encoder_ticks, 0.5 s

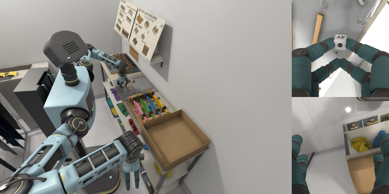R joints 46 117 -38 136 -69 85 117, 290 -375 215, 0 0 -100, 0 100 0, 112, tips 19 -66 131, 19 66 131, -19 66 131, -19 -66 131. L joints 75 99 -92 130 -107 82 -109, 317 419 69, -1 18 -98, -80 -59 -10, 9, tips 18 13 129, 19 -13 130, -19 -4 127, -19 4 127. Torso joints 681. Base. Camera 260 -618 874, 20 71 -67, 98 -20 7
2576,3382,1618,3597,1266,3013,3375,112,19,-66,131,19,66,131,-19,66,131,-19,-66,131,2906,3176,1002,3528,827,2984,803,9,18,13,129,19,-13,130,-19,-4,127,-19,4,127,681,0,0,2048

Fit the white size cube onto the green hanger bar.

2578,3380,1612,3598,1262,3011,3376,112,19,-66,131,19,66,131,-19,66,131,-19,-66,131,3004,3004,1045,3518,915,3123,862,0,18,-24,101,19,37,73,-19,38,78,-19,-38,78,682,0,0,2048
